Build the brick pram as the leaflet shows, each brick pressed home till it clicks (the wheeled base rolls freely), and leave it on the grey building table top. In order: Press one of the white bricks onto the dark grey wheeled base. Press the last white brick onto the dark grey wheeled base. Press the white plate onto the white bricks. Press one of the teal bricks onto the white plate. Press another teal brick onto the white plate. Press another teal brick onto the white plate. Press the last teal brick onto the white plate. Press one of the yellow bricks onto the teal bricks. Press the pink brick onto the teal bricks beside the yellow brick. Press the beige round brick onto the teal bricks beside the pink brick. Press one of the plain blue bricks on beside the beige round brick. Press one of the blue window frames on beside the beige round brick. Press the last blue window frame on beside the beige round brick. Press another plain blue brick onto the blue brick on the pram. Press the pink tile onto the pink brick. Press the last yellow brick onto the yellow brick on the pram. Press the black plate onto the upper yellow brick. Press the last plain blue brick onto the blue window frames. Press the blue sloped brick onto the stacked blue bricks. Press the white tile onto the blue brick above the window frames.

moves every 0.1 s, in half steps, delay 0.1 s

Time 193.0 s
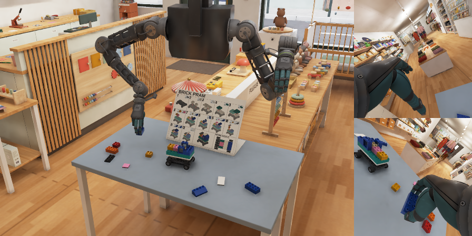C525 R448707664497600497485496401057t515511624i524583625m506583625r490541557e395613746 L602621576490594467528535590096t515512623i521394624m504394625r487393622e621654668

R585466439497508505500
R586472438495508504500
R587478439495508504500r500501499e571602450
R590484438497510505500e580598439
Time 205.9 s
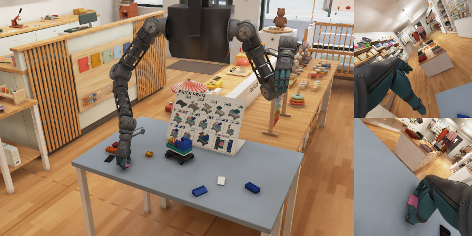C525 R431738617500600500479500402017t517523607i517568608m506543574r490540566e417647720 L602621576490594467528535590096t515512623i521394624m504394625r487393622e621654668

Rt500502499i500498499m500500499
Rt501507498i501496498m500500497r500500497
Rt501510498i501494497
R500492500m500500497r500500497
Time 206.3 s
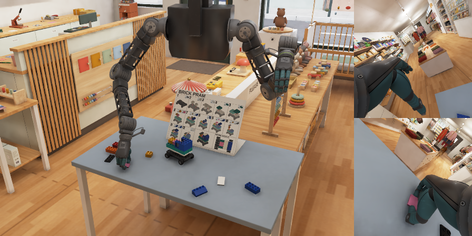C525 R431738618500600500479500402016t517524606i518566607m506543572r490540564e417647720 L602621576490594467528535590096t515512623i521394624m504394625r487393622e621654668

R501480498t500508498i501491497m500500497r500500497
R503462499498504499500m500500497
R506442501496508500500t500508497m500500497r500500497
R518426509494514501500
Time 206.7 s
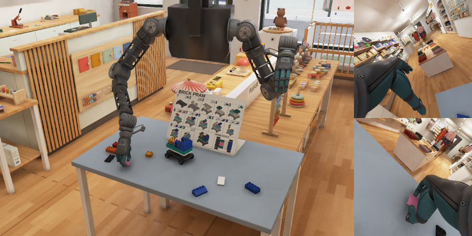C525 R431732618500600499477499403015t517524607i517566608m506543569r490540561e415646721 L602620576490594467528535590096t515512623i521394624m504394625r487393622e621654668

R535414512493518503500m500500497r500501497
R553414517491518504500
R571422523491518504500i502490496m500500497r500501498e515512526
R584436528493520503500
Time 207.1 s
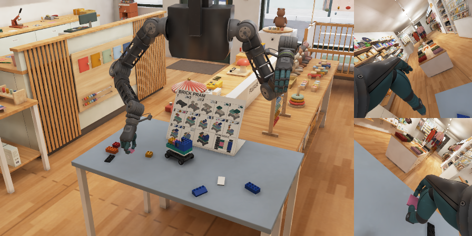C525 R440715620498600493465493406015t517525607i517567608m506543566r490541558e415645728 L602621576490594467528535590096t515512623i521394624m504394625r487393622e621654668

R594448530493520503500m500501498r500501498
R599460533492520505500
R603470535492520505500
R603478535492520505500e574540506
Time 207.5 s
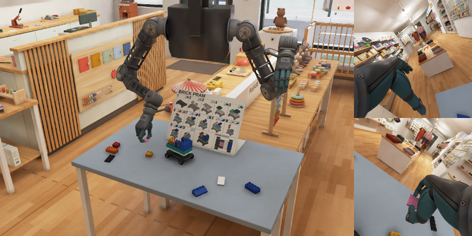C525 R459705627494599489453487413016t517525607i518566608m506544563r490542556e423651732 L602621576490594467528535590096t515512623i521394624m504394625r487393622e621654668

R604486534492518505500e579538502
R604492534492518505500e583534500
R599496533494518506500
R590498530495516504500
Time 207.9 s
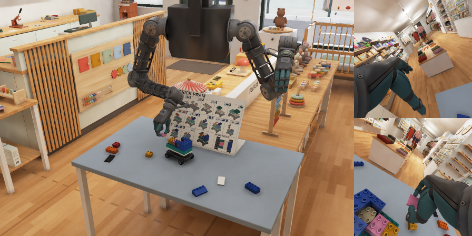C525 R480702634489598484442481421016t517525607i518566608m506544563r490542556e439659733 L602621576490594467528535590096t515512623i521394624m504394625r487393622e621654668

R576502526495514504500
R558508520495510504500
R539516513498508503500
R520518505
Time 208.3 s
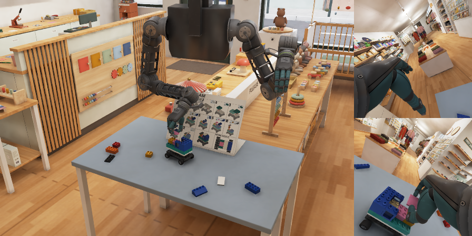C525 R495703638485597482435476428016t517525607i518566608m506544563r490542556e454663733 L602621576490594467528535590096t515512623i521394624m504394625r487393622e621654668

R508512503500502500500
hold
hold
hold
R497502501499500497500
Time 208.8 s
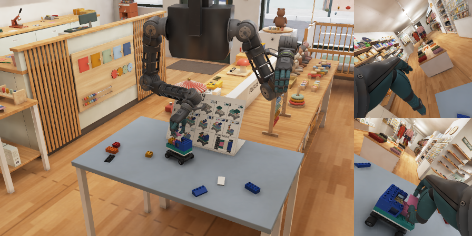C525 R496705639484597482434476429016t517525607i518566608m506544563r490542556e457664733 L602621576490594467528535590096t515512623i521394624m504394625r487393622e621654668

R497506501496500495500
R497510501495500492500
R499512502494500491500
R498512503492500490500
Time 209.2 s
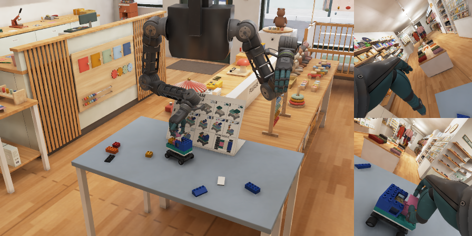C525 R496706639488597480433477429016t517525607i518566608m506544563r490542556e456663734 L602621576490594467528535590096t515512623i521394624m504394625r487393622e621654668

R498512503494500491500
R497512501
R501512498
R501512498e495500492
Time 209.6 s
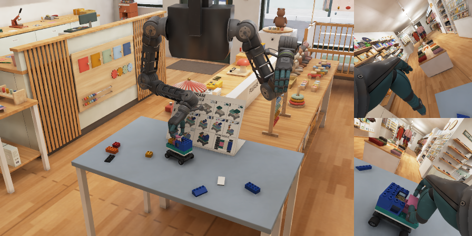C525 R496709639492597476432477430016t517525607i518566608m506544563r490542556e454663736 L602621576490594467528535590096t515512623i521394624m504394625r487393622e621654668

R500512500
R499512497
R503510499
R503508499
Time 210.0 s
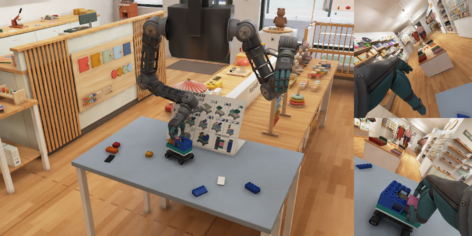C525 R496711639492597476432477430016t517525607i518566608m506544563r490542556e453663735 L602621576490594467528535590096t515512623i521394624m504394625r487393622e621654668

R500508500
R498506499
R497502498
R495502497
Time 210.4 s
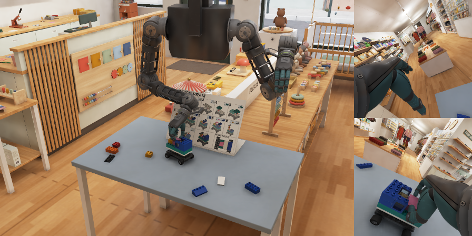C525 R496712639492597476432477430016t517525607i518567608m506544563r490542556e454663735 L602621576490594467528535590096t515512623i521394624m504394625r487393622e621654668

R495504497504500498500
R496504495514500490500
R496504495522500480500
R495506497525500478500
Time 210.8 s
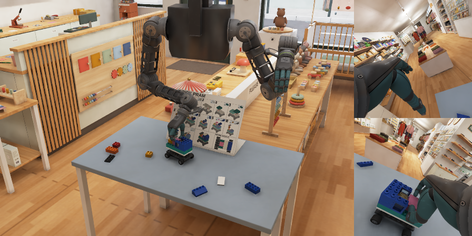C525 R496713638497598482431485429016t517525607i518567608m506544563r490542556e454663735 L602621576490594467528534590096t515512623i521394624m504394625r487393622e621654668

R495506497522500480500
R497504498512500489500t499507497i501491496m500501499r500501500
hold
hold
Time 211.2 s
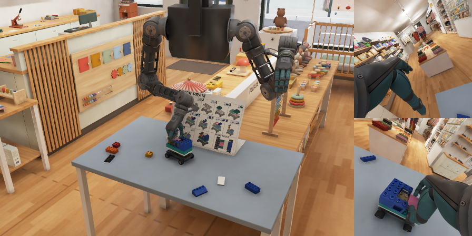C525 R496713638508599494431501428016t517524607i518566608m506545563r490543556e454663734 L602621576490594467528535590096t515512623i521394624m504394625r487393622e621654668

hold
R498504499t499507497i501492497
Rt500503499i501496499
Rt500499500i500501500
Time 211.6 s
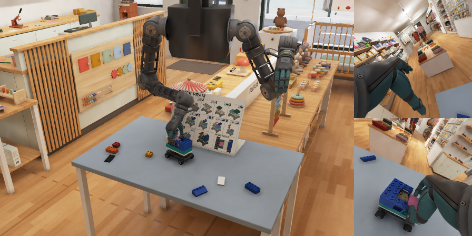C525 R496713638508599494431501428016t517524607i517566608m506545562r490543556e454663734 L602621576490594467528535590096t515512623i521394624m504394625r487393622e621654668

Rt500497500i500503500
R497502501t499495501i499505500
R498498499t499492500i499509500m500499504r500499503
R500492500t498494499i499507500m500499506r500497506
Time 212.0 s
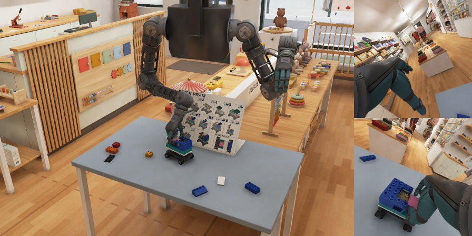C525 R495714639508599494431501428022t516520608i517570608m506545562r490543556e454663734 L602621576490594467528535590096t515512623i521394624m504394625r487393622e621654668

R502488501502500501500t500499499m500500506r500497507
R503484499506496509500i500501500m500500506r500499506
R504484498511494516500m500500505r500500504
R502490497509496512500m500499505r500500503
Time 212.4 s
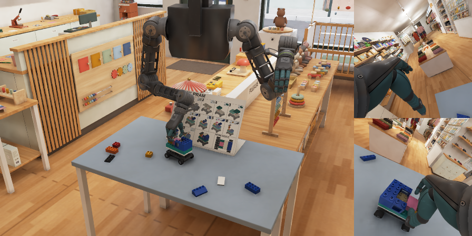C525 R496711639505600497432501427027t516518607i516576608m506544570r490540564e454663733 L602621576490594467528535590096t515512623i521394624m504394625r487393622e621654668

hold
R499500502502500501500
hold
hold
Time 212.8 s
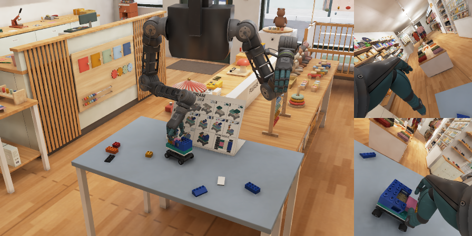C525 R495710639501600500432500426027t516518607i516576608m506543574r490540566e456664731 L602621576490594467528535590096t515512623i521394624m504394625r487393622e621654668

Rt501506499i501494500
Rt501512499i501488500
Ri501488500
Rt501507500i501495500
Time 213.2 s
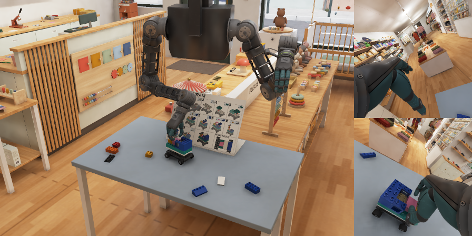C525 R496710638501600500432500426015t517526606i517568608m506543574r490540566e456664730 L602621576490594467528535590096t515512623i521394624m504394625r487393622e621654668

Ri501496500
Rt500500501i500499500
Rt499496499i500495498m500500499r500500499
Rt500499500i500498500m500500501r500500501
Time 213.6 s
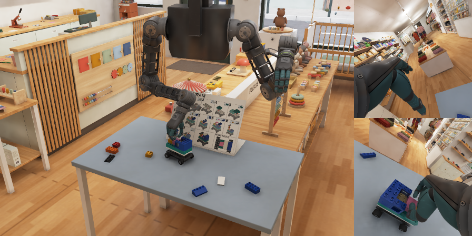C525 R496710638501600500432500426008t517530607i518563608m506543574r490540566e456664730 L602621576490594467528535590096t515512623i521394624m504394625r487393622e621654668

Rt500501499i500498499m500501500r500500501
Rt501506499i501497499m500500498r500500498
Rt500501500i500499500m500501500r500500499
Rt500503499i500497499m500500499r500500498
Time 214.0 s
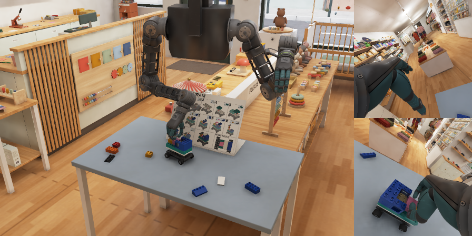C525 R496710638501600500432500426005t518532606i519560607m506544573r490540565e456664730 L602621576490594467528535590096t515512623i521394624m504394625r487393622e621654668

Rt500500501i499502501m500500502r500500501
R502504501
R502510501t500500501m500500501
R501512503
R498512503
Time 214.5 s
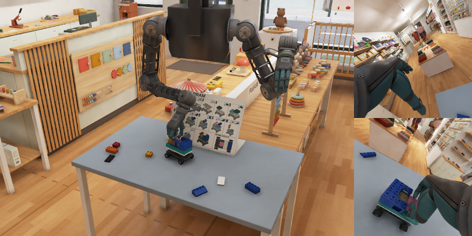C525 R496711639501600500432500426005t518532607i518561608m506544574r490540566e456664731 L602621576490594467528535590096t515512623i521394624m504394625r487393622e621654668

R498512503
R498514503e492500497
R500516504
R497516505t500499501
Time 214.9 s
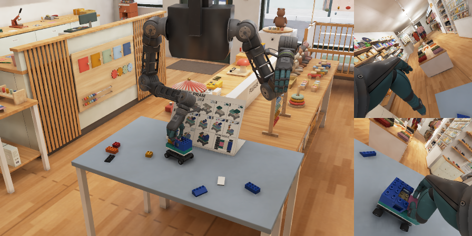C525 R495713639501600499432500426004t517533605i518561607m506544574r490540566e455664731 L602621576490594467528535590096t515512623i521394624m504394625r487393622e621654668

R499520506i500501502
R497522508
R502500501500500500500t500498502i499502503
R501500503502500501500
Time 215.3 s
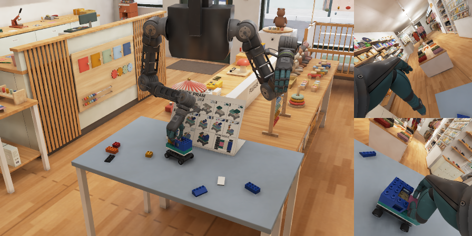C525 R495713639501600499432500426004t518533605i519560606m506544574r490540566e455664731 L602620576490594467528535590096t515512623i521394624m504394625r487393622e621654668

Ri499503503
R500504500
hold
Rt500501500
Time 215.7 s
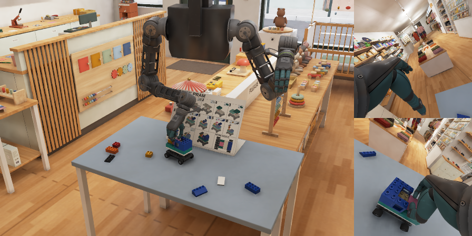C525 R495713639500600499432500426005t518532607i518561608m506544574r490540566e455664731 L602621576490594467528535590096t515512623i521394624m504394625r487393622e621654668

R500502500
R500484500502500501500
R500458500
R501458498i499500500
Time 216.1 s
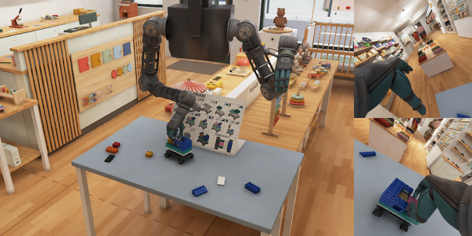C525 R495711639500600500432500426006t518533607i518563609m506544574r490540566e455664731 L602621576490594467528535590096t515512623i521394624m504394625r487393622e621654668

Ri500499499
R500498500
Ri500499499
hold
Rt500498503i500502504m500500503
Rt500489511i499513513m499500515
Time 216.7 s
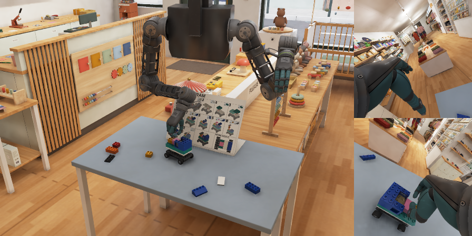C525 R496706639500600500432500426005t518533607i518562608m506544574r490540566e456664730 L602620576490594467528535590096t515512623i521394624m504394625r487393622e621654668

Rt501473517i500529517m498516538
Rt500463513i505534511m498547546
Rt500470506i506525503m499559533
Rt498481499i505511499m502545512
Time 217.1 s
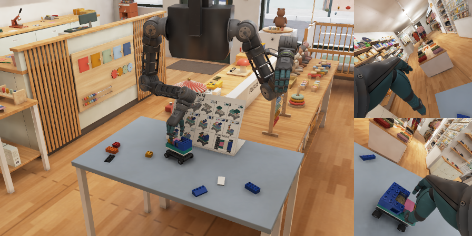C525 R496706639500600500432500426053t518507624i518591626m504559613r490540566e456664730 L602620576490594467528535590096t515512623i521394624m504394625r487393622e621654668

Rt497492498i503506498m502522500
Rm502508499
hold
Ri500501500
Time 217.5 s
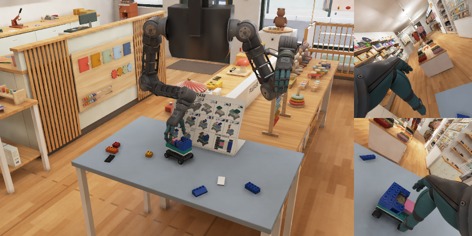C525 R495706639500600500432500426096t516489623i524604624m506605625r490540566e456664730 L602621576490594467528535590096t515512623i521394624m504394625r487393622e621654668

R497490501500498500500t500518501i500484501m500487500
R493472500500496500500m500487500
R471468501500492500500t500516501i500487500m500488500
R440480503501486498500t500514500i500488500m500488500e436484517
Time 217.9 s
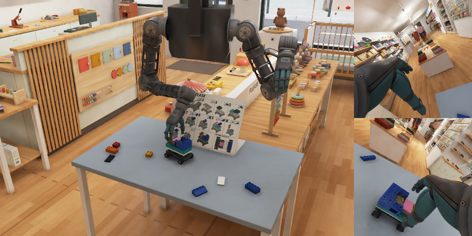C525 R495704639500600500433500425077t515502624i524592625m506596625r490540566e455664730 L602621576490594467528535590096t515512623i521394624m504394625r487393622e621654668

R411498506501480498500t500508500i500488500m500488500e408474527
R400508506498476499500t500508500i500494500m500488500e399462534
R401524507498476499500i500496500m500495500e401456538
R407538506499476497500m500495500e409450533
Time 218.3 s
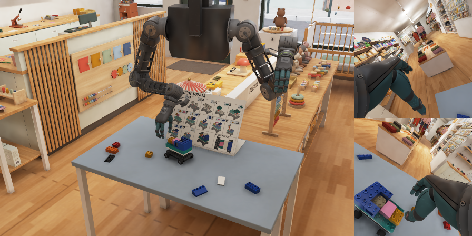C525 R479702640501600500444500417052t515514624i524579625m506582625r490540566e439659735 L602621576489594467528535590096t515512623i521394624m504394625r487393622e621654668

R417552505499478497500t500502500i500497500m500499500e423452525
R434562504498478499500t500501500i500499500m500498500
R456570503500480500500t500505500i500497500m500498500
R475566503501484498500t500499500i500501500m500499500
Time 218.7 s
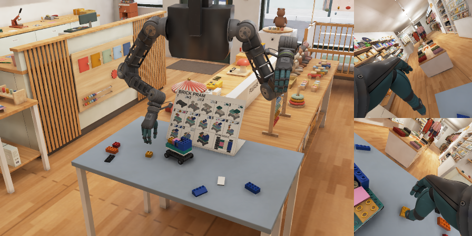C525 R462712641502600499458500409046t515517624i524577625m506579625r490540566e423649741 L602621576489594467528535590096t515512623i521394624m504394625r487393622e621654668

R487556502498488499500i500501500
R494544501498490499500i500501500
R500530500t500499500
R501512498500496500500
